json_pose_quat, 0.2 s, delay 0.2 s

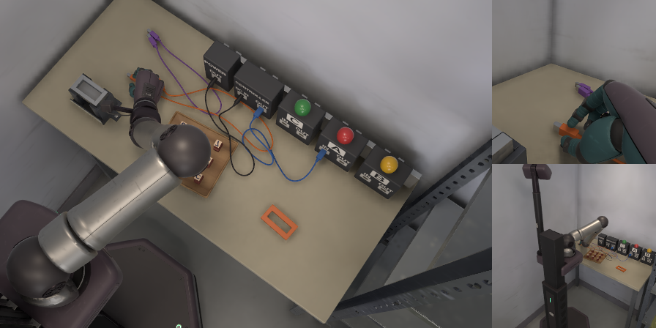R 552 244 28, 11 60 -79, 92 23 31, 4, tips 15 33 124, 16 60 126, 6 43 74, -10 41 66, -21 39 59. Camera 183 -386 1461, 24 16 -96, 58 -81 0
{"arm": {"position": [0.552, 0.244, 0.028], "rotation": [0.136, -0.547, -0.771, -0.295], "gripper": 0.004, "thumb": [0.015, 0.033, 0.124], "index": [0.016, 0.060, 0.126], "middle": [0.006, 0.043, 0.074], "ring": [-0.010, 0.041, 0.066], "little": [-0.021, 0.039, 0.059]}}

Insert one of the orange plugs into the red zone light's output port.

{"arm": {"position": [0.555, 0.245, 0.017], "rotation": [0.126, -0.542, -0.772, -0.306], "gripper": 0.003, "thumb": [0.015, 0.033, 0.125], "middle": [0.005, 0.043, 0.074], "ring": [-0.010, 0.041, 0.065], "little": [-0.021, 0.038, 0.059]}}
